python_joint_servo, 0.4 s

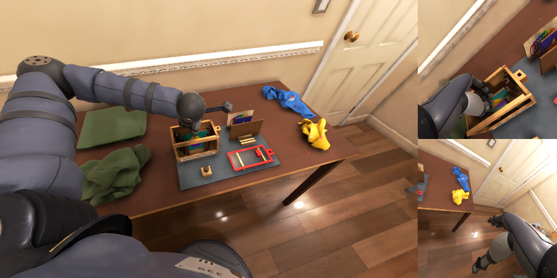R joints -42 87 89 107 92 -100 14, 386 -486 380, 0 0 -100, 100 0 0, 96, tips 15 -12 123, 21 106 124, 4 106 125, -13 107 122, -28 104 102. L joints 101 50 -108 126 58 -92 112, 478 223 126, -4 1 -100, -83 -56 3, 0, tips 15 -39 124, 23 -54 125, 6 -53 125, -10 -43 56, -22 -42 50. Torso joints 631. Base. Head 21 49. Camera 123 28 559, 61 23 -76, 35 -93 0
right.servo_j([-0.727, 1.517, 1.545, 1.864, 1.611, -1.738, 0.243])
right.gripper.move(0.096)
right.move_thumb(0.015, -0.012, 0.123)
right.move_index(0.021, 0.106, 0.124)
right.move_middle(0.004, 0.106, 0.125)
right.move_ring(-0.013, 0.107, 0.122)
right.move_little(-0.028, 0.104, 0.102)
left.servo_j([1.763, 0.867, -1.886, 2.203, 1.004, -1.610, 1.948])
left.gripper.move(0.000)
left.move_thumb(0.015, -0.039, 0.124)
left.move_index(0.023, -0.054, 0.125)
left.move_middle(0.006, -0.053, 0.125)
left.move_ring(-0.010, -0.043, 0.056)
left.move_little(-0.022, -0.042, 0.050)
torso.move(0.631)
base.move(0.000, 0.000, 0.000)
head.move(0.363, 0.862)

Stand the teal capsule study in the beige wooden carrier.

left.servo_j([1.753, 0.867, -1.889, 2.199, 0.998, -1.604, 1.949])
left.gripper.move(0.008)
left.move_thumb(0.015, -0.035, 0.124)
left.move_index(0.024, -0.059, 0.125)
left.move_middle(0.006, -0.058, 0.125)
left.move_little(-0.021, -0.041, 0.051)
